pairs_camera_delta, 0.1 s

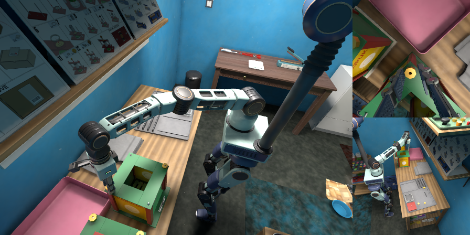R -264 265 702, -9 76 65, -65 -54 54, 33. Base. Camera 928, 7 -73 -68

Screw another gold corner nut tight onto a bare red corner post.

position x=+0 y=+0 z=+0 rotation rx=-0.1 ry=+0.0 rz=+0.0 grip=-24
